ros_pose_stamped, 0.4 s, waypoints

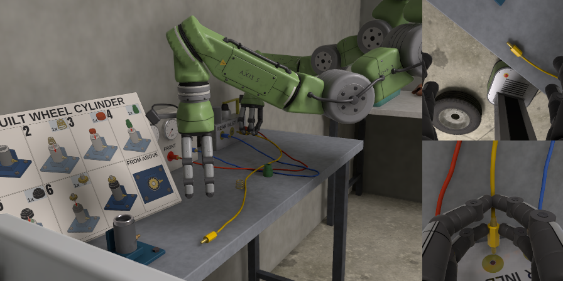R 549 -413 61, 5 24 -97, 35 90 24, 0, tips 18 -6 148, 18 6 147, -18 13 145, -18 -12 146. L 536 377 168, 0 0 -100, 28 -96 0, 126, tips 18 74 147, 18 -74 147, -18 -74 147, -18 74 147. Base. Camera 320 1150 453, 23 -94 -26, -97 -22 -4
right_pose: {position: {x: 0.5487, y: -0.4131, z: 0.0609}, orientation: {x: 0.180, y: 0.976, z: 0.124, w: 0.004}}
right_gripper: {position: 0.0000}
right_thumb: {thumb_x: 0.0181, thumb_y: -0.0058, thumb_z: 0.1478}
right_index: {index_x: 0.0184, index_y: 0.0055, index_z: 0.1474}
right_middle: {middle_x: -0.0184, middle_y: 0.0131, middle_z: 0.1454}
right_ring: {ring_x: -0.0184, ring_y: -0.0118, ring_z: 0.1461}
left_pose: {position: {x: 0.5355, y: 0.3773, z: 0.1683}, orientation: {x: 0.990, y: 0.141, z: -0.001, w: 0.000}}
left_gripper: {position: 0.1261}
left_thumb: {thumb_x: 0.0184, thumb_y: 0.0740, thumb_z: 0.1466}
left_index: {index_x: 0.0184, index_y: -0.0741, index_z: 0.1465}
left_middle: {middle_x: -0.0184, middle_y: -0.0741, middle_z: 0.1465}
left_ring: {ring_x: -0.0184, ring_y: 0.0741, ring_z: 0.1465}
base: {forward: 0.0000, left: 0.0000, turn_left: 0.000}

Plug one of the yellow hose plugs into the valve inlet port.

right_pose: {position: {x: 0.5648, y: -0.4201, z: 0.0607}, orientation: {x: 0.175, y: 0.977, z: 0.120, w: 0.006}}
right_thumb: {thumb_x: 0.0183, thumb_y: 0.0211, thumb_z: 0.1309}
right_index: {index_x: 0.0184, index_y: -0.0317, index_z: 0.1214}
right_middle: {middle_x: -0.0184, middle_y: -0.0190, middle_z: 0.1267}
right_ring: {ring_x: -0.0184, ring_y: 0.0222, ring_z: 0.1255}
left_pose: {position: {x: 0.5357, y: 0.3772, z: 0.1684}, orientation: {x: 0.990, y: 0.141, z: 0.001, w: 0.001}}
base: {forward: -0.0002, left: -0.0003, turn_left: 0.000}
